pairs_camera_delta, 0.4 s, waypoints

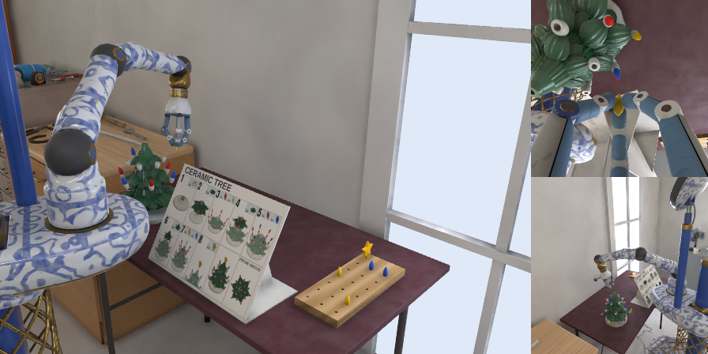R -300 -117 1676, -6 99 9, 97 8 -22, 9, tips 0 -13 146, 10 6 146, -11 6 146. Base. Camera 1514, 1 -93 -37

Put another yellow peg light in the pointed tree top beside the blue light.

position x=-75 y=-13 z=+48 rotation rx=-1.4 ry=+0.3 rz=+0.5 grip=-9 thumb thumb_x=+0 thumb_y=+7 thumb_z=-4 index index_x=-9 index_y=-5 index_z=-5 middle middle_x=+10 middle_y=-6 middle_z=-5 | base forward=+0 left=+0 turn_left=+0.0
